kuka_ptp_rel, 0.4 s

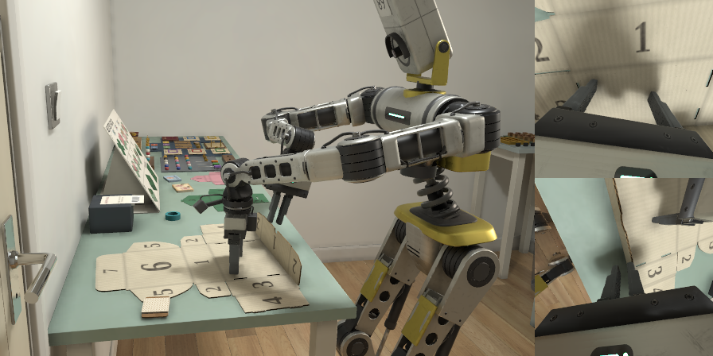R joints 75 25 -86 113 60 -92 -2, 407 -44 74, 28 -1 -96, 96 -2 28, 14. L joints 81 11 -99 62 88 -76 32, 532 56 15, 1 0 -100, -33 -95 0, 90. Torso joints 404. Base. Camera 799 1144 497, -29 -93 -25, -96 29 3

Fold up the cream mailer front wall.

R: PTP_REL {A1 -1.72, A2 0.55, A3 -3.23, A4 -1.91, A5 -9.70, A6 4.52, A7 0.19}
R: GRIP(14.0)
L: PTP_REL {A1 0.10, A2 0.14, A3 -0.03, A4 0.45, A5 -0.09, A6 0.00, A7 0.32}
L: GRIP(90.0)
